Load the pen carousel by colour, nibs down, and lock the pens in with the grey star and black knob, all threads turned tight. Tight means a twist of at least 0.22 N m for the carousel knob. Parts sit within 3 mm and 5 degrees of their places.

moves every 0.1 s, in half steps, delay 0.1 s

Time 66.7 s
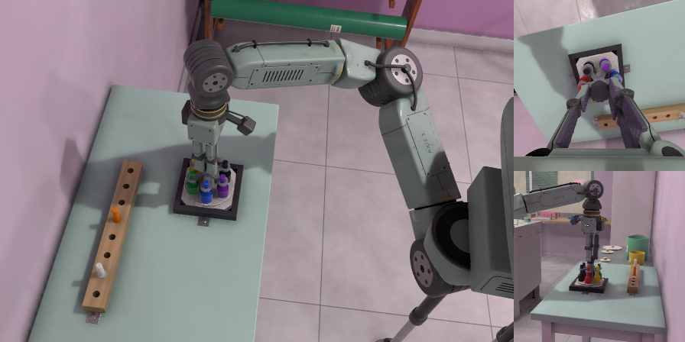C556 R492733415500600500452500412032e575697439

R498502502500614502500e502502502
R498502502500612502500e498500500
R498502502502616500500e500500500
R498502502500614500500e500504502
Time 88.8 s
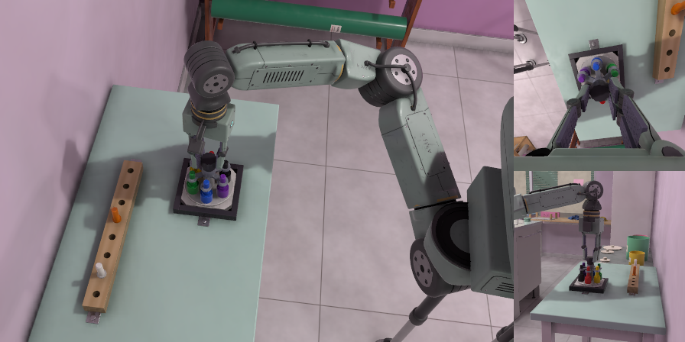C556 R492734415500600500407500536031e576697440

R498502500500538500500
hold
hold
hold
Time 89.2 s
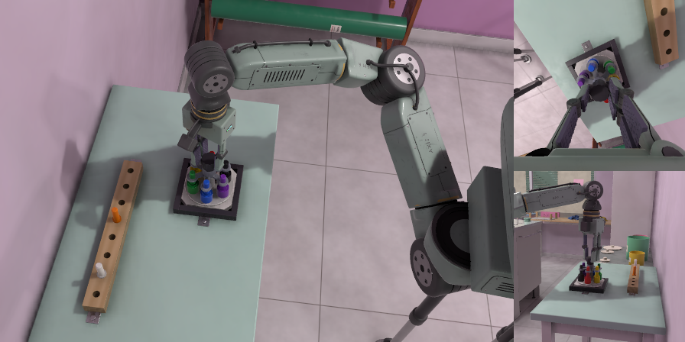C556 R492734415500600500413500549031e576695439

R498502502500504500510
hold
hold
hold
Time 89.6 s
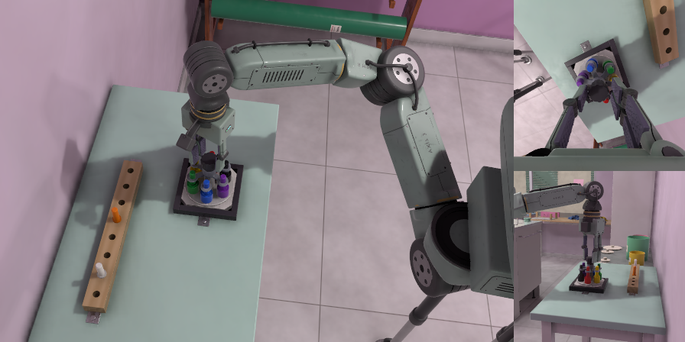C556 R491734416500600500414500551042e576696439

R500488498502500500529
R500468498
R504446496
R512430495
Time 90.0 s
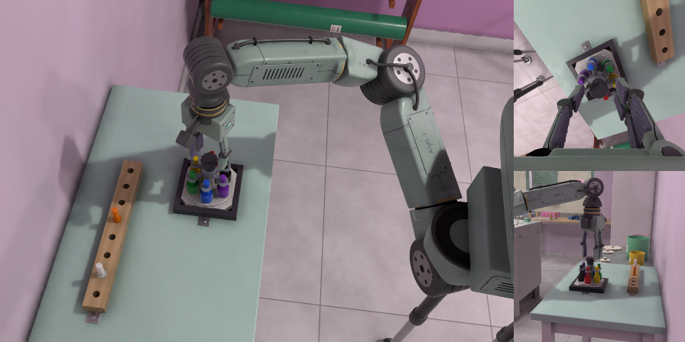C556 R492728415500600501414500551060e575693437

R531434488
R552448478
R560466472e535498511
R552482478e527512516
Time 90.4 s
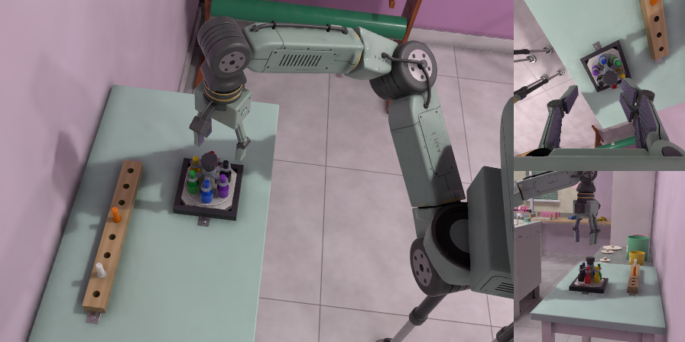C556 R501717411499600501414499551071e581689437

R533492486
R515498493
hold
hold
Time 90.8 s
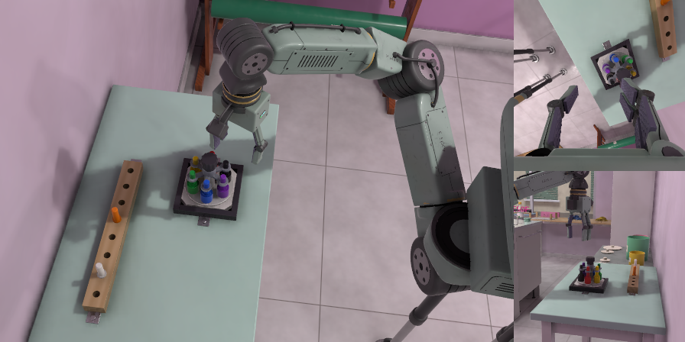C556 R505715409500600501414499551071e583690438

hold
hold
hold
hold
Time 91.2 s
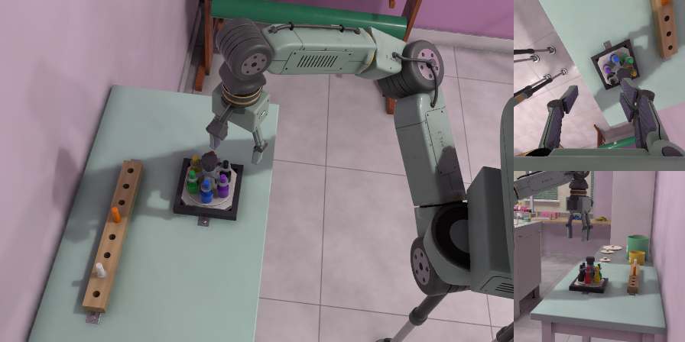C556 R505716409500600501414500551071e583690438

hold
hold
hold
hold
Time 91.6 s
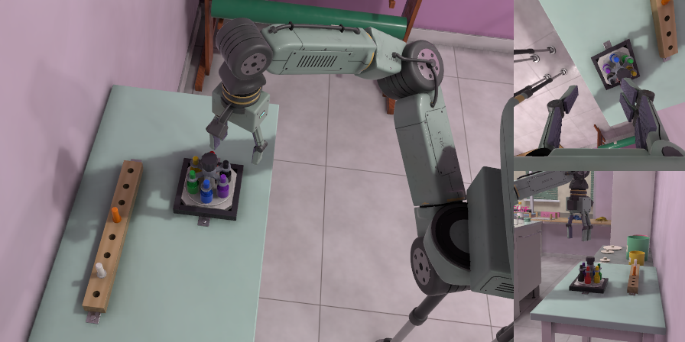C556 R505716409500600501414500551071e583690438

done
